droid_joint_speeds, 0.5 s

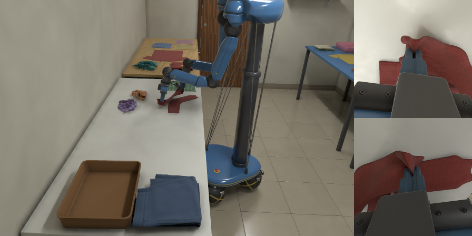R joints -26 -9 114 -10 -99 83, 388 -109 76, 18 -11 -98, -85 -51 -10, 4. L joints -11 10 94 4 -92 10, 528 116 78, 18 -11 -98, -3 -99 10, 4. Torso joints 747. Base. Camera 375 2120 950, 2 -89 -45, -100 -3 2

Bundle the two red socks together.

[-0.12, -0.20, 0.11, 0.05, 0.04, 0.09, 0.98, -0.02, -0.24, 0.24, -0.03, -0.05, 0.08, 0.97, 0.000, 0.000, 0.000, 0.000]
